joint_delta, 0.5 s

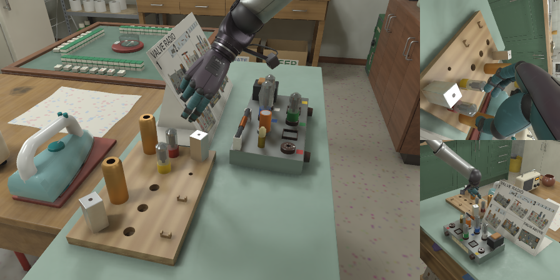R joints 14 57 -14 74 -110 -56 15, 679 -125 163, 53 -11 -84, 6 99 -9, 39, tips 15 20 125, 23 74 125, 6 74 125, -10 40 67, -22 39 59. Torso joints 754. Base. Camera 476 513 525, 21 -80 -56, -97 -24 -1

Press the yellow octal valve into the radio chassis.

R448623494286431412574501t500500499m500500500r500500500l500500500 B500500500
